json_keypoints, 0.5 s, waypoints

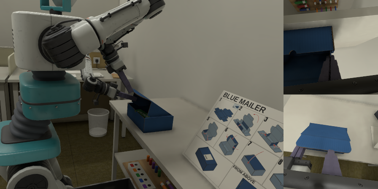R 401 23 190, 54 -8 -84, -14 -99 0, 0. L 496 143 103, 94 -12 -33, 11 99 -4, 2. Base. Camera -79 -858 447, 51 82 -27, 86 -51 8
{"right": {"points": [336.7, 32.1, 290.6, 402.7, 32.6, 189.8, 399.8, 12.8, 189.9]}, "left": {"points": [383.2, 156.8, 142.3, 496.9, 153.7, 102.5, 494.5, 131.9, 103.4]}, "base": [0.0, 0.0, 0.000]}

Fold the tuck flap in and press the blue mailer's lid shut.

{"right": {"points": [309.2, 35.5, 236.6, 397.0, 32.9, 154.3, 394.1, 13.1, 154.3]}, "left": {"points": [383.2, 156.8, 142.9, 496.6, 152.6, 102.4, 494.4, 132.8, 103.3]}, "base": [0.1, 0.1, 0.000]}
